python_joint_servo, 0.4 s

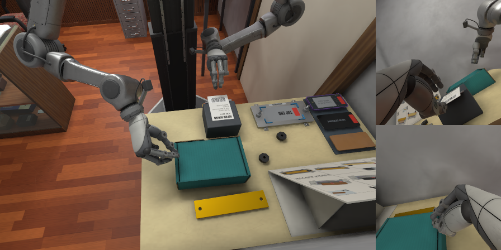R joints 14 42 -52 113 -9 -44 118, 578 -119 925, 28 69 -67, 92 -38 0, 0, tips 18 45 132, 27 56 136, 6 52 133, -11 45 65. L joints 3 39 -88 110 -88 -82 110, 328 90 907, 79 -9 -61, -61 5 -79, 32, tips 15 -27 134, 25 -75 135, 7 -75 136, -11 -43 72. Torso joints 850. Base. Camera 810 -116 1423, -54 10 -84, 22 98 -2
right.servo_j([0.249, 0.732, -0.910, 1.969, -0.153, -0.764, 2.060])
right.gripper.move(0.000)
right.move_thumb(0.018, 0.045, 0.132)
right.move_index(0.027, 0.056, 0.136)
right.move_middle(0.006, 0.052, 0.133)
right.move_ring(-0.011, 0.045, 0.065)
left.servo_j([0.054, 0.677, -1.539, 1.916, -1.533, -1.435, 1.917])
left.gripper.move(0.032)
left.move_thumb(0.015, -0.027, 0.134)
left.move_index(0.025, -0.075, 0.135)
left.move_middle(0.007, -0.075, 0.136)
left.move_ring(-0.011, -0.043, 0.072)
torso.move(0.850)
base.move(0.000, 0.000, 0.000)

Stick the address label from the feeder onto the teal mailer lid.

right.servo_j([0.249, 0.732, -0.910, 1.970, -0.154, -0.765, 2.060])
right.move_thumb(0.018, 0.046, 0.132)
right.move_index(0.025, 0.054, 0.135)
right.move_middle(0.006, 0.054, 0.134)
left.servo_j([0.060, 0.673, -1.535, 1.892, -1.538, -1.433, 1.925])
left.move_thumb(0.014, -0.026, 0.134)
left.move_index(0.025, -0.074, 0.135)
